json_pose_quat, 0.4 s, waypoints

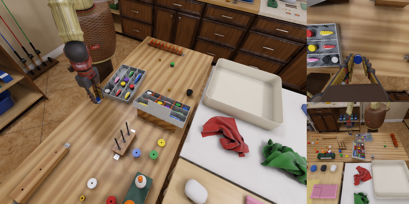R 605 -87 94, 1 0 -100, 70 -72 1, 28. Base. Camera 1139 -46 707, -52 29 -81, 43 90 5
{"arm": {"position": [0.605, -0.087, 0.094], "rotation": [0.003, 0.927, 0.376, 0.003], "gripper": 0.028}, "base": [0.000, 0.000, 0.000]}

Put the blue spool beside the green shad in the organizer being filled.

{"arm": {"position": [0.513, 0.000, 0.094], "rotation": [-0.001, 0.927, 0.376, 0.001], "gripper": 0.023}}
